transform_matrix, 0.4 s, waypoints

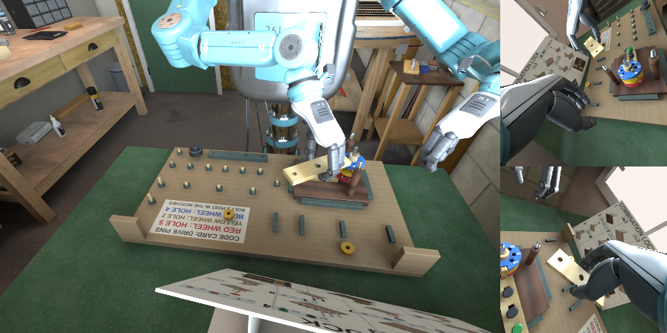R 528 81 964, -2 -2 -100, 85 52 -3, 35, tips 15 21 124, 24 71 125, 7 71 125. L 493 312 971, 0 0 -100, -64 77 0, 28, tips 15 -25 125, 24 -68 126, 6 -68 125. Base. Camera 925 5 1306, -74 -12 -66, -14 99 -3
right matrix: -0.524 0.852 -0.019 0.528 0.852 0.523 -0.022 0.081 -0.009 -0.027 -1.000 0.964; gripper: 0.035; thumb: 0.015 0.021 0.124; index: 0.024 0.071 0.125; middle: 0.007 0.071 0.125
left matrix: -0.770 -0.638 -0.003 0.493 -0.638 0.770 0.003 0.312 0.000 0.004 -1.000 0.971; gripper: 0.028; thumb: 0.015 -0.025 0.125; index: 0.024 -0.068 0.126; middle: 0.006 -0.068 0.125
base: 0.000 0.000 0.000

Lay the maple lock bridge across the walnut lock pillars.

right matrix: -0.763 0.646 -0.032 0.496 0.647 0.761 -0.045 0.112 -0.005 -0.055 -0.998 0.976; gripper: 0.020; thumb: 0.017 0.041 0.120; index: 0.023 0.061 0.123; middle: 0.007 0.061 0.122
left gripper: 0.027
